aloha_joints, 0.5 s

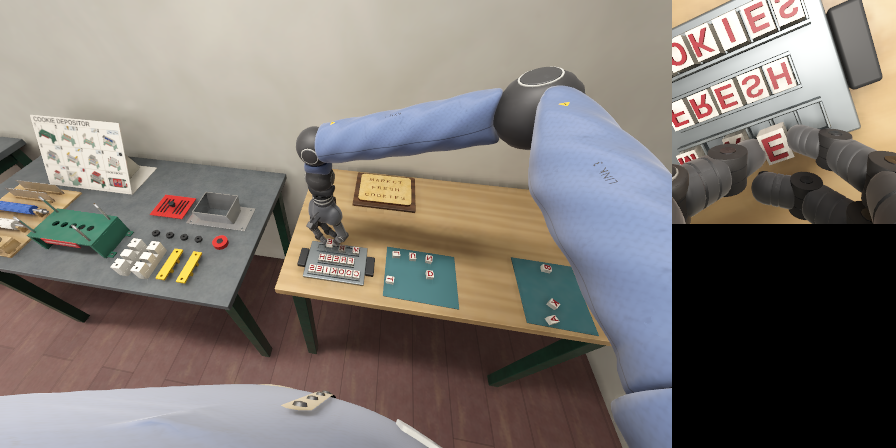R joints 90 -7 -112 88 -72 1 110, 638 236 61, 1 -8 -100, 25 97 -7, 3, tips 0 -25 177, 15 11 177, -15 -11 160. Torso joints 866. Base. Camera 131 27 796, 60 22 -77, 34 -94 0
[1.579, -0.121, -1.958, 1.542, -1.263, 0.013, 1.912, 0.02, 0.000, -0.025, 0.177, 0.015, 0.011, 0.177, -0.015, -0.011, 0.160, 0.866, 0.000, 0.000, 0.000]

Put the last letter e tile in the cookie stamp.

[1.589, -0.142, -1.988, 1.527, -1.230, 0.024, 1.935, 0.00, 0.000, -0.022, 0.176, 0.015, 0.006, 0.175, -0.015, -0.011, 0.160, 0.868, 0.000, 0.000, 0.000]
